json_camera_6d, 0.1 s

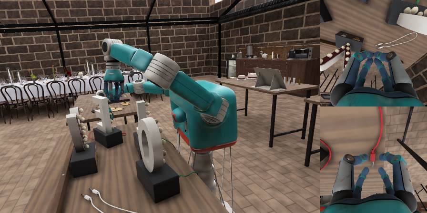R -390 115 1520, 20 94 30, 54 -35 77, 37, tips 0 -25 123, 25 0 123, 0 25 123, -25 0 123. L -198 -33 863, -1 98 19, 99 4 -15, 8, tips 0 11 123, 10 0 123, 0 -10 123, -11 0 124. Base. Camera 546, -8 -96 -27
{"right": {"position": [-0.390, 0.115, 1.520], "rotation": [-0.822, -0.009, 0.570, 0.536, -0.354, 0.766], "gripper": 0.037, "thumb": [0.000, -0.025, 0.123], "index": [0.025, 0.000, 0.123], "middle": [0.000, 0.025, 0.123], "ring": [-0.025, 0.000, 0.123]}, "left": {"position": [-0.198, -0.033, 0.863], "rotation": [0.153, -0.190, 0.970, 0.988, 0.043, -0.147], "gripper": 0.008, "thumb": [0.000, 0.011, 0.123], "index": [0.010, 0.000, 0.123], "middle": [0.000, -0.010, 0.123], "ring": [-0.011, 0.000, 0.124]}, "base": [0.000, 0.000, 0.000]}

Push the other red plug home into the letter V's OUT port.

{"right": {"position": [-0.388, 0.115, 1.520], "rotation": [-0.822, -0.009, 0.570, 0.535, -0.354, 0.767], "gripper": 0.037, "thumb": [0.000, -0.025, 0.124], "index": [0.025, 0.000, 0.123], "middle": [0.000, 0.025, 0.123], "ring": [-0.025, 0.000, 0.123]}, "left": {"position": [-0.198, -0.033, 0.863], "rotation": [0.153, -0.190, 0.970, 0.988, 0.043, -0.147], "gripper": 0.008, "thumb": [0.000, 0.011, 0.123], "index": [0.010, 0.000, 0.123], "middle": [0.000, -0.010, 0.123], "ring": [-0.010, 0.000, 0.124]}, "base": [0.000, 0.000, 0.000]}
